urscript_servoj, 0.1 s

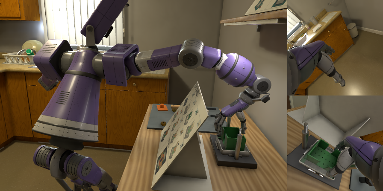R joints 43 111 -79 53 -27 94 4, 87 -675 945, 2 -10 -99, -25 96 -10, 77, tips 15 0 124, 21 92 126, 4 92 125, -12 93 122. L joints 63 47 -17 133 47 -107 42, 463 227 1007, 0 0 -100, -100 0 0, 96, tips 15 12 123, 21 -106 124, 4 -106 125, -13 -107 122. Torso joints 414. Base. Camera -851 -656 1356, 89 36 -29, 38 -93 2
servoj([0.7492, 1.9363, -1.3792, 0.9276, -0.4764, 1.6328, 0.0628]) # right
rq_move(49) # right
set_thumb([0.015, 0.000, 0.124]) # right
set_index([0.021, 0.092, 0.126]) # right
set_middle([0.004, 0.092, 0.125]) # right
set_ring([-0.012, 0.093, 0.122]) # right
servoj([1.1078, 0.8267, -0.2973, 2.3173, 0.8154, -1.8613, 0.7417]) # left
rq_move(0) # left
set_thumb([0.015, 0.012, 0.123]) # left
set_index([0.021, -0.106, 0.124]) # left
set_middle([0.004, -0.106, 0.125]) # left
set_ring([-0.013, -0.107, 0.122]) # left
set_torso([0.414])
set_base([0.000, 0.000, 0.0000])

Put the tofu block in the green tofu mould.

rq_move(41) # right
set_thumb([0.015, -0.001, 0.124]) # right
set_index([0.021, 0.094, 0.125]) # right
set_middle([0.004, 0.095, 0.125]) # right
set_ring([-0.012, 0.095, 0.122]) # right
